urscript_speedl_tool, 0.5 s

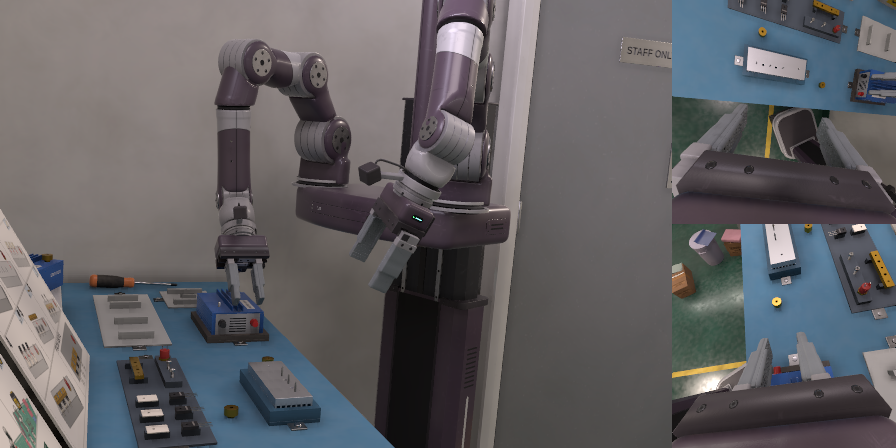R -140 337 1381, 24 73 -64, -94 1 -35, 35. L 67 215 1124, -42 90 12, -27 -25 93, 94. Base. Camera 431, 1 14 99, 100 -7 0

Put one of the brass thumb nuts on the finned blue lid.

speedl(in_tool([0.117, -0.018, 0.175, -0.01, 0.06, -0.01]), a=5) # right
rq_move(160) # right
speedl(in_tool([0.000, 0.000, 0.000, 0.00, 0.00, 0.00]), a=5) # left
rq_move(0) # left
set_base([0.000, 0.000, 0.000])
